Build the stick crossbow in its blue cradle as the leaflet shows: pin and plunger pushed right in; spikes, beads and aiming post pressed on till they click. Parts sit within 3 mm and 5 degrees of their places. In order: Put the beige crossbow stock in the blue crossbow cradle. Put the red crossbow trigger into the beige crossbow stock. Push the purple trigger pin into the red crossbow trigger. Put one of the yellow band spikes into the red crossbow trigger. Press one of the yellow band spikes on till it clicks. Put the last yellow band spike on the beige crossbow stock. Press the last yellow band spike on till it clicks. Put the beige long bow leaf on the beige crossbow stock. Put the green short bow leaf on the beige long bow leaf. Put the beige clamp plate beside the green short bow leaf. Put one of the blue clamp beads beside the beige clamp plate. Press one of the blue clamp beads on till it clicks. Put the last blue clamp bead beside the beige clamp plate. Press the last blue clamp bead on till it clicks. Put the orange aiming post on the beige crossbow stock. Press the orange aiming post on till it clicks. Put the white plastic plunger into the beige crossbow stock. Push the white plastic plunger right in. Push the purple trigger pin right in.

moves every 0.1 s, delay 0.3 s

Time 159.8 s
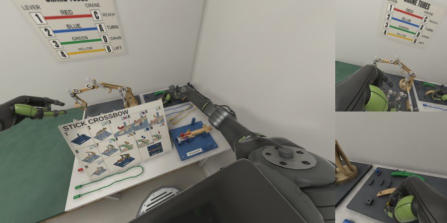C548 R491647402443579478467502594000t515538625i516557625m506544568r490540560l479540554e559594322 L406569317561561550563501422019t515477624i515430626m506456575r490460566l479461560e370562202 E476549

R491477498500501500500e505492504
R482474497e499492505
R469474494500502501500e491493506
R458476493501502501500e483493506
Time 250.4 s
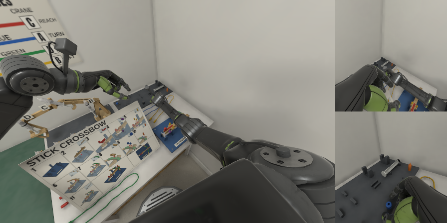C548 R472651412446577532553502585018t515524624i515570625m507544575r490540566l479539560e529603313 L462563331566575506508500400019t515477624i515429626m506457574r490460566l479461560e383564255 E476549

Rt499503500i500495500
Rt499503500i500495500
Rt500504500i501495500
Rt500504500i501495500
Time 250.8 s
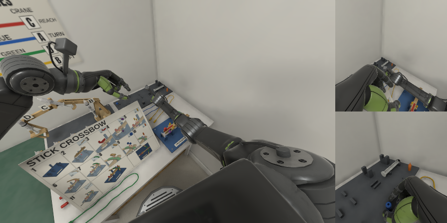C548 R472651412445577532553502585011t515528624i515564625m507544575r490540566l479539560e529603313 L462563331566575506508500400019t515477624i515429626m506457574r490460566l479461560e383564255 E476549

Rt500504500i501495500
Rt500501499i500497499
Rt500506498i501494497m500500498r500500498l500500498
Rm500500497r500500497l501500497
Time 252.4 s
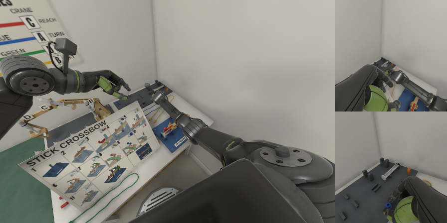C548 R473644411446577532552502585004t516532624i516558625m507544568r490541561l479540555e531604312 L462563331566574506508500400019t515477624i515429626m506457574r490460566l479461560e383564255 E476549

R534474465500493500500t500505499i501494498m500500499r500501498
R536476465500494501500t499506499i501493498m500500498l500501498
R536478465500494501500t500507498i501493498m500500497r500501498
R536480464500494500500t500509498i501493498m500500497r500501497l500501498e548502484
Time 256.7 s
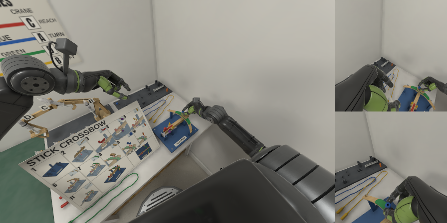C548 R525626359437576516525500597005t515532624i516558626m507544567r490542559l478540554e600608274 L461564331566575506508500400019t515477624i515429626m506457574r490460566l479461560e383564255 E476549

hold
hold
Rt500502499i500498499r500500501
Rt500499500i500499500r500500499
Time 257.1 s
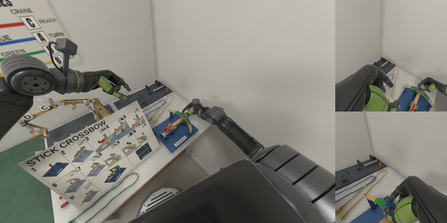C548 R525627359437576516525500597004t515532624i516558626m507544567r490542559l478540554e600609273 L461564331566575506508500400019t515477624i515429626m506457574r490460566l479461560e383564255 E476549

Rt500498500i500502500r500500499
Rt500496500i499504500r500500499
Rt500494500i499509499m500500502r500500502l500500501
Rt500497500m500499503l501499503
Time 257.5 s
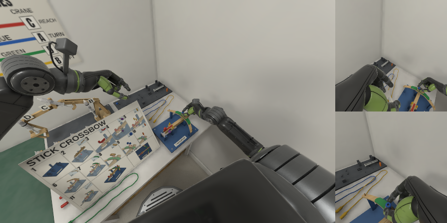C548 R525627359437576516525500597005t515532624i516559626m507544567r490542559l478540554e600609273 L461564331566575506508500400019t515477624i515429626m506457574r490460566l479461560e383564255 E476549

Ri500504500m500498504l501498503
Rm499499504r500500502l501499503
Rr500500502l500500502
Rr500500502l500500502
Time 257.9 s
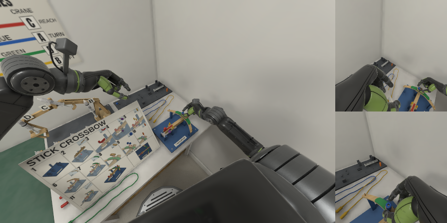C548 R525627359437576516525500597014t515526624i515566625m507544569r490542560l478540555e600609273 L461564331566575506508500400019t515477624i515429626m506457574r490460566l479461560e383564255 E476549

R500498499m500501502r500500502
Rr500500502l500500501
R500495498
R499490498r500499501
R499489495r500499501
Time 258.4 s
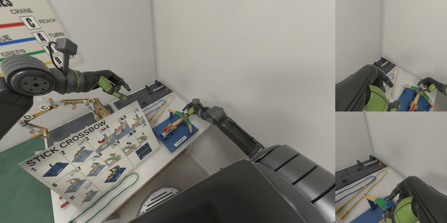C548 R525627359437576516525500597014t515527624i515567625m506543574r490541564l479539559e600609273 L461564331566575506508500400019t515477624i515429626m506457574r490460566l479461560e383564255 E476549

R498493490
R497497487
R497500487r500500501
R497502490
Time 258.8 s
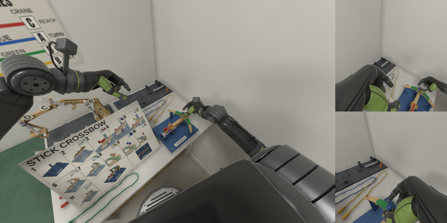C548 R524624358437576516525500597014t515527624i515567625m506544574r490541565l478539559e600608273 L461564331566575506508500400019t515477624i515429626m506457574r490460566l479461560e383564255 E476549

R498504495
R499504498
R500505499
R500507499
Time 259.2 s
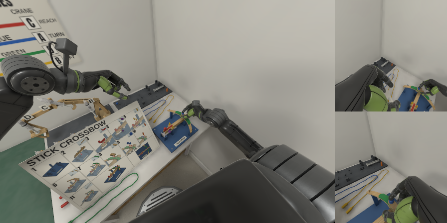C548 R523625354437576516525500597014t515527624i515567625m506544574r490540566l478539559e600609270 L461563331566575506508500400019t515477624i515429626m506457574r490460566l479461560e383564255 E476549

R499509498
R499511498i499501500
R499512498i498501500
R499512498i498502501
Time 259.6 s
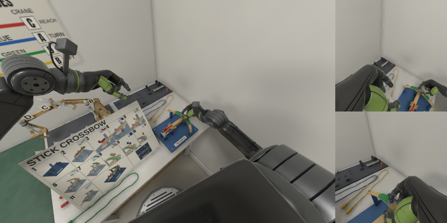C548 R523625355437576517525498597013t515527624i516566625m506544574r490540566l478539559e600610270 L461563332566575506508500400019t515477624i515429626m506457574r490460566l479461560e383564256 E476549

Ri497502501
R499512497i497503501
Ri497503501
Ri497503501
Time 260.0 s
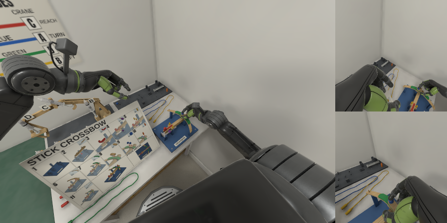C548 R523626355437575519525497597013t515527624i516565625m506544574r490540566l478539559e599610269 L461563332566575506508500400019t515477624i515429626m506457574r490460566l479461560e383564256 E476549

hold
Ri497503501
R500513498
R500514498i496504501
hold
R500515498
R500516498i496505501
hold
R500517498
hold
Ri496506501
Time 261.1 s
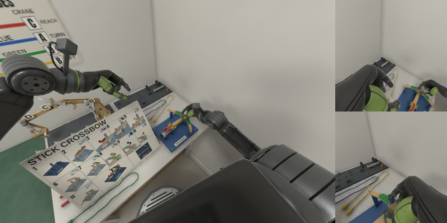C548 R523626355436575519525496597013t515527624i515566625m506544574r490540566l478539559e599610269 L461563332566575506508501400019t515477624i515429626m506457574r490460566l479461560e383564256 E476549

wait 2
R500514498
R500511498i496507501
R500508499
R500505499i496506501
R500502499
R501499499
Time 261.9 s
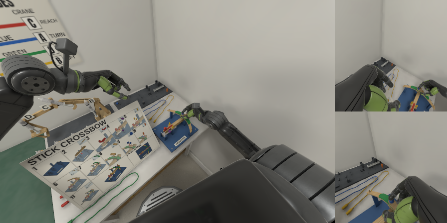C548 R523625355437575519525496597014t515527624i515567625m506544574r490540566l478539559e599610269 L461563332566575506508500400019t515477624i515429626m506457574r490460566l479461560e383564256 E476549

R501497500
R501495501
R501495505i498501499
R502496509i498500499
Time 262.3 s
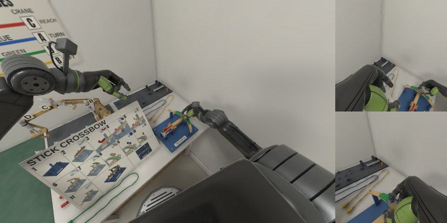C548 R523625354437576517525499597015t515527624i514569626m506544574r490540566l478539559e600610270 L461563332566575506508500400019t515477624i515429626m506457574r490460566l479461560e383564256 E476549

R503498511i500496499e502495511
R503500511i501496499
R501504507
R500508501
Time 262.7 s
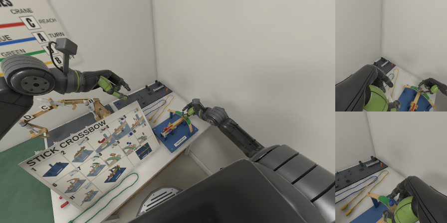C548 R524623356437576516525500597016t515527624i514571626m506544575r490540566l478539559e600609272 L461563331566575506508500400019t515477624i515429626m506457574r490460566l479461560e383564255 E476549

R500508498
R500507498
R499504499
hold
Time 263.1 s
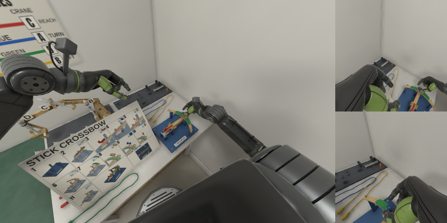C548 R524625360437576516525500597014t515527624i515568625m506544574r490540566l478539559e600608274 L461563331566575506508500400019t515477624i515429626m506457574r490460566l479461560e383564255 E476549

R500499499
hold
Rt500504500i500496500
hold
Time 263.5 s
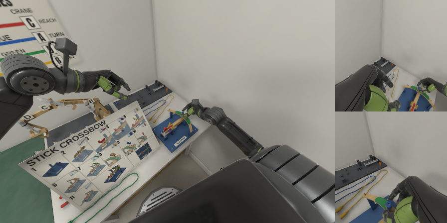C548 R524628360437576516525500597014t515527624i515567625m506544574r490540566l478539559e599609273 L461563331566575506508500400019t515477624i515429626m506457574r490460566l479461560e383564255 E476549

Rt500504500i500496500
Rt500503500i500496500
Rt500503500i501496500
Rt500503500i501495500
Rt500504500i501495500
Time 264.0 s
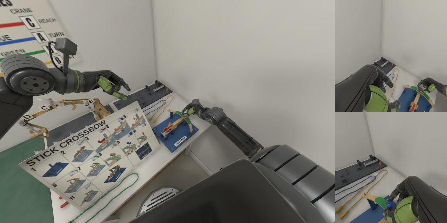C548 R525628359437576516525500597008t515531624i515564625m506544574r490540566l478539559e599609273 L461563331566575506508500400019t515477624i515429626m506457574r490460566l479461560e383564255 E476549

Rt499500500i500499500
Rt500504499i500496498m500500499r500500499
Rt501508498i501491497m500500497r500500497l501501498
Rt501508497i501492497
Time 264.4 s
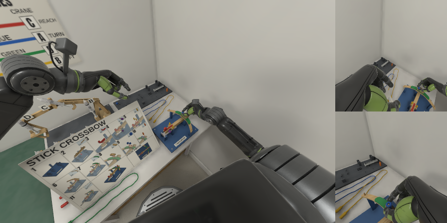C548 R525628359437576516525500597004t515533624i516560626m506544574r490540566l478539559e599609273 L461563331566575506508500400019t515477624i515429626m506457574r490460566l479461560e383564255 E476549

Rt501509498i501492498m500500497r500500497l501501497
Rm500500497r500500497
Rt501508498m500500497r500500497l500500498
Rm500500497r500500497l500500498
hold
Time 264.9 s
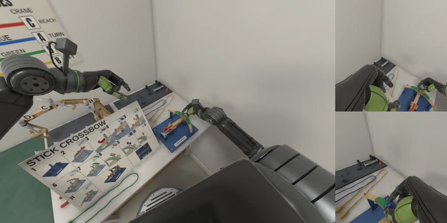C548 R525628359437576516525500597003t515534624i516559625m506544571r490541563l479540556e599609273 L461563331566575506508500400019t515477624i515429626m506457574r490460566l479461560e383564255 E476549

Rm500500497r500501497l500501498
R499498499
R499497499m500500497r500501498l500501498
R500497499
R500497499m500500497r499501498l500501498
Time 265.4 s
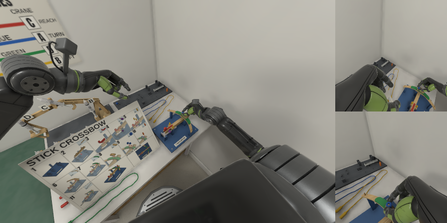C548 R525628359437576516525500597003t515534624i516559625m506544567r490541559l479541553e599609273 L461563331566575506508500400019t515477624i515429626m506457574r490460566l479461560e383564255 E476549

hold
hold
R500498499
hold
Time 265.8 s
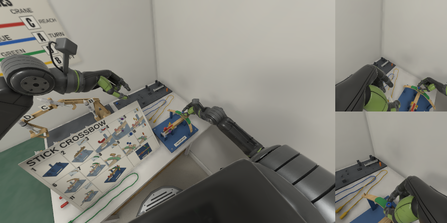C548 R524627359437576516525500597003t515534624i516559625m507544564r490542556l478542551e599609273 L461563331566575506508500400019t515477624i515429626m506457574r490460566l479461560e383564255 E476549

Rt501506498i501494498m500501500r500501500
Rt500502499i500498499m500501500
Rt500499500i500501500m500499500r500499500
Rt500497500i499504500m500499500r500499500
Rt500495500i499505500
Rt500494500i499507500m500501504r500499504l500498504
Rt500496500i500505500m500499504l500499503
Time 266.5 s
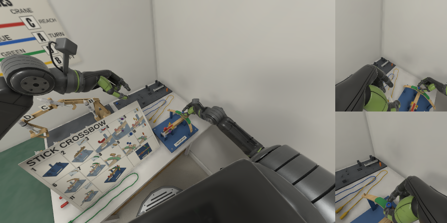C548 R524627360437576516525500597005t515532624i516560625m507545563r490542556l478542551e600609273 L461563331566575506508500400019t515477624i515429626m506457574r490460566l479461560e383564255 E476549

Ri500502500m500499508r500499507l501498506
Rm500500505l500500503
R500500499m499501504r500500504l500500503
Rm499500502r500500502l500500502
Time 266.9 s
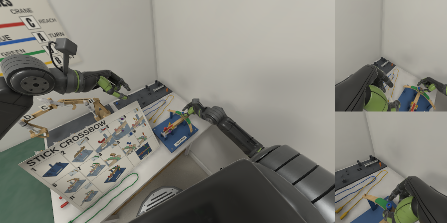C548 R525627360437576516525500597014t515527624i515567625m507544566r490541559l478541553e600609273 L461563331566575506508500400019t515477624i515429626m506457574r490460566l479461560e383564255 E476549

R501499498m500500502r500500502
R503498497m500500502
R507494496m500500502r500500501l501500501
R512490496
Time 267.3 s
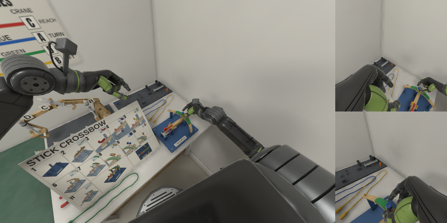C548 R525627360437576516525500597014t515526624i515567625m506544571r490540564l478540557e600609273 L461563331566575506508500400019t515477624i515429626m506457574r490460566l479461560e383564255 E476549

R515486498m500500501l500499501
R514483501l500499501
R505481512500502499500
R495480525500503499500
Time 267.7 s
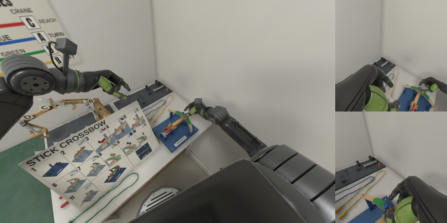C548 R528625359437576516525500597014t515526624i515567625m506543574r490540566l479540559e602607271 L461563331566575506508500400019t515477624i515429626m506457574r490460566l479461560e383564255 E476549

R486478536499504499500
R481478542499505499500
R479477543500505499500
R479476542500505498500
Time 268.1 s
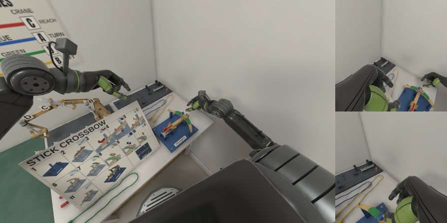C548 R530618365438577518527500596014t515526624i515567625m506543574r490540566l479539560e603604278 L461563332566575506508500400019t515477624i515429626m506457574r490460566l479461560e383564256 E476549

R480476540500505498500
R481478537500504499500
R485484528501503499500
R490489518
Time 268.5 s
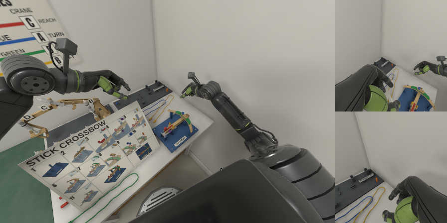C548 R522609383441578521534501594014t515526624i515567625m506543574r490540566l479539560e590603299 L461564331566575506508500400019t515477624i515429626m506457574r490460566l479461560e383564255 E476549

R496494508501502500500
R499497501
hold
hold
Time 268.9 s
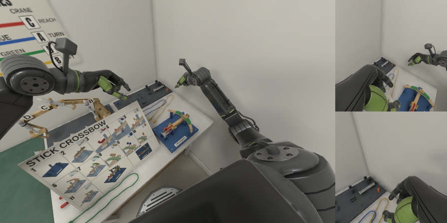C548 R516602397443579523538500592014t515526624i515567625m506543574r490540566l479539560e579600310 L462563331566575506508500400019t515477624i515429626m506457574r490460566l479461560e383564255 E476549

hold
B500498506
B500495517
B500492529
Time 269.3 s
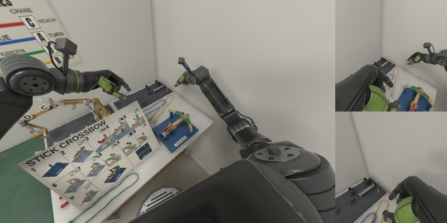C548 R516602397443579524539500592014t515526624i515567625m506543574r490540566l479539560e577600311 L461563331566575506508500400019t515477624i515429626m506457574r490460566l479461560e383564255 E476549

B499489540
B499486550
B499483559
B500481566
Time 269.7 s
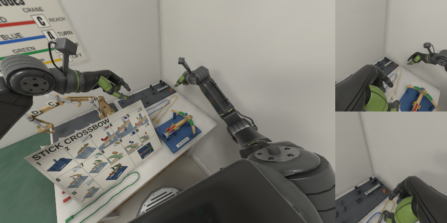C548 R516602397443579524539500592014t515526624i515567625m506543574r490540566l479539560e579600310 L462563331566575506508500400019t515477624i515429626m506457574r490460566l479461560e383564257 E476549

B500480572
B500479576
B500479578
B500479577
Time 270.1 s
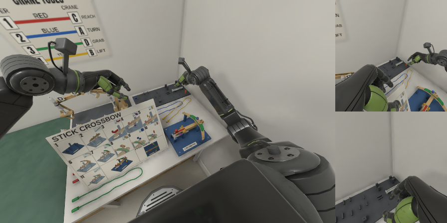C548 R516602397443579524539500592014t515526624i515567625m506543574r490540566l479539560e579600309 L461563331566575506508500400019t515477624i515429626m506457574r490460566l479461560e383564258 E476549

B499479575
B499480571
B500482565
B500484558
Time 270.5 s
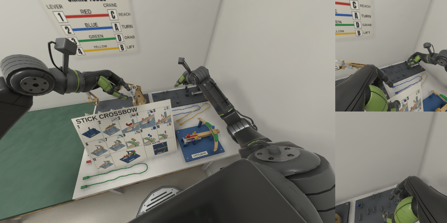C548 R516602397443579524539500592014t515526624i515567625m506543574r490540566l479539560e579600308 L461563331566575506508500400019t515477624i515429626m506457574r490460566l479461560e383564258 E476549

B499486549
B499489538
B500493527
B500496515
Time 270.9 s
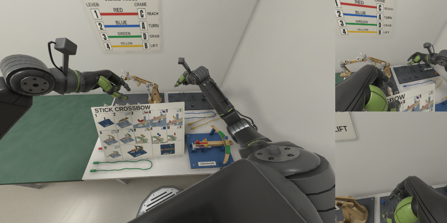C548 R515602397443579524539500592014t515526624i515567625m506543574r490540566l479539560e578600309 L461563331566575506508500400019t515477624i515429626m506457574r490460566l479461560e383564257 E476549

hold
hold
hold
hold
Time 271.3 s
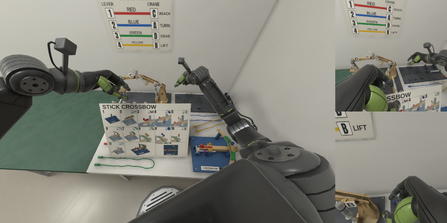C548 R515602397444579524539500592014t515526624i515567625m506543574r490540566l479539560e577600311 L461563331566575506508500400019t515477624i515429626m506457574r490460566l479461560e383564255 E476549

R502505502
R505513507
R509524513
R512532518
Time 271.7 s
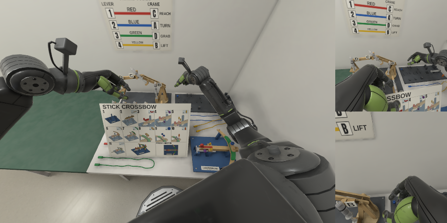C548 R516602398443579524539500592014t515526624i515567625m506543574r490540566l479539560e578600311 L461563331566575506508500400019t515477624i515429626m506457574r490460566l479461560e383564255 E476549

R514538521
R514541522
R514542523
R514541523
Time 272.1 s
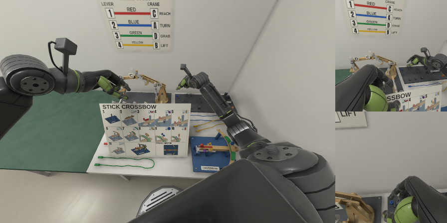C548 R520614404443579524539500592014t515526624i515567625m506543574r490540566l479539560e578602309 L461563331566575506508500400019t515477624i515429626m506457574r490460566l479461560e383564255 E476549

R514539522
R513535520
R510526515
R506516509
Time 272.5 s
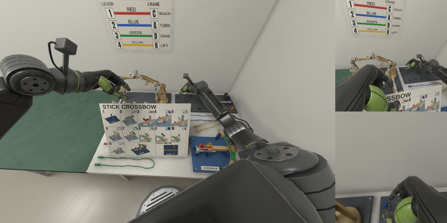C548 R527633415443579524539500592014t515526624i515567625m506543574r490540566l479539560e575603309 L461563331566575506508500400019t515477624i515429626m506457574r490460566l479461560e383564255 E476549

R502507504
hold
hold
hold
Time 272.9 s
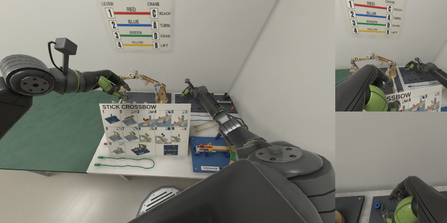C548 R530644421443579524539500592014t515526624i515567625m506543574r490540566l479539560e570602312 L461563331566575506508500400019t515477624i515429626m506457574r490460566l479461560e383564255 E476549

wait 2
R497500500499500500500t500495500i500505500
R493503502
R489505503499500500500
R488506503
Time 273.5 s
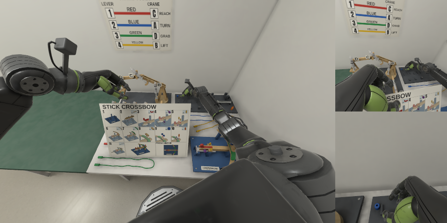C548 R530644421443579524539500592014t515526624i515567625m506543574r490540566l479539560e569602313 L461563331566575506508500400019t515477624i515429626m506457574r490460566l479461560e383564255 E476549

R490505502499500500500
R492504501
R493503501
R494504501
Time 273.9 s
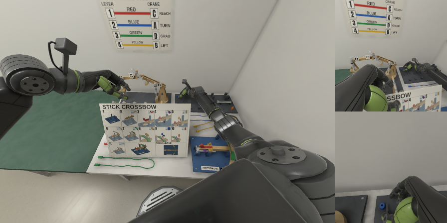C548 R526647423443579523539502592021t515522624i515572625m506543574r490540566l479539560e565601315 L461563331566575506508500400019t515477624i515429626m506457574r490460566l479461560e383564255 E476549

R494503501
R495501501
R498500500
hold
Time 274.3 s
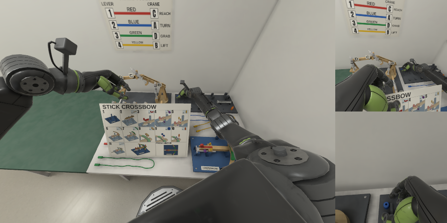C548 R523649424443579522539502592021t515522624i515572625m506543574r490540566l479539560e561601317 L462563331566575506508500400019t515477624i515429626m506457574r490460566l479461560e383564255 E476549

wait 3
Rt501506500i500495500
hold
Rt500506500i500495500
Rt500504500i500494500
